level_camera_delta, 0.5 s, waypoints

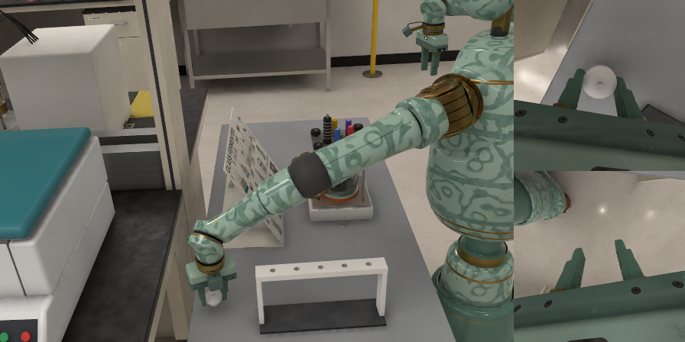R 527 641 1728, 0 100 0, -31 0 95, 44. L -165 939 1020, -5 99 15, 94 0 33, 42. Base. Camera 982, -3 50 87, 100 6 0

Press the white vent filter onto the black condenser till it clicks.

R500500500 L579380623500500500490 B500500500
